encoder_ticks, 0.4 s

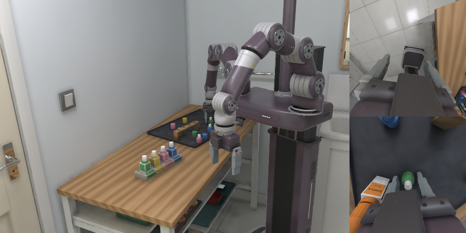R joints 114 62 22 72 0 23 -159, -121 -593 24, 0 0 -100, 70 -72 0, 50. L joints -2 29 27 86 0 38 2, 482 172 212, 0 0 -100, 0 -100 0, 94. Torso joints 805. Base. Camera 1182 909 742, -53 -78 -32, -82 58 -5
3348,2756,2301,2870,2049,2309,243,50,2024,2378,2356,3025,2048,2482,2072,94,805,0,0,2048

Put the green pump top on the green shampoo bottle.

3348,2758,2302,2869,2048,2309,244,25,2024,2378,2356,3025,2047,2482,2073,94,805,0,0,2048
